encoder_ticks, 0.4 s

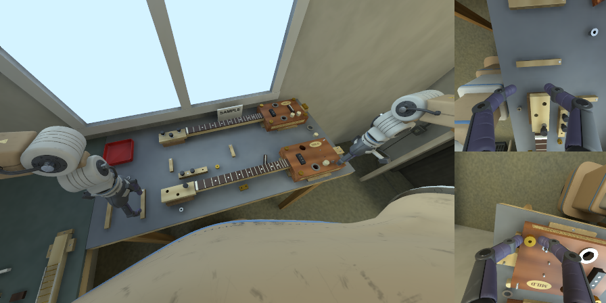R joints 74 80 -106 82 -59 1 -10, 267 -589 67, 0 0 -100, -21 98 0, 25, tips 0 -21 146, 0 20 146. L joints 88 37 -114 120 -68 -14 -10, 295 249 102, 0 0 -100, 100 0 0, 47, tips 0 32 146, 0 -32 146. Torso joints 651. Base. Head -14 57. Camera 82 -19 647, 52 -13 -84, -25 -97 0
2895,2958,843,2979,1382,2065,1939,25,0,-21,146,0,20,146,3052,2467,746,3409,1275,1893,1938,47,0,32,146,0,-32,146,651,0,0,2048,1885,2700

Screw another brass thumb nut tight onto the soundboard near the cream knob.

2977,2951,736,2981,1406,2081,1317,25,0,-21,146,0,20,146,3052,2467,746,3408,1275,1893,1938,47,0,32,145,0,-32,146,651,0,0,2048,1886,2700
